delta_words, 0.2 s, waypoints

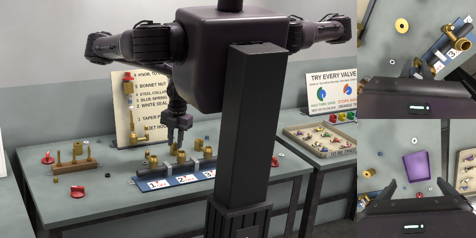R 357 723 1855, 0 100 0, 94 0 34, 110. L 37 799 1620, 0 100 0, 87 0 -49, 27. Base. Camera 896, 2 40 92, 100 -6 0

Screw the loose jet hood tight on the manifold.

R left 1 up 1 L right 0 tipaway 0 close 17 B500500500
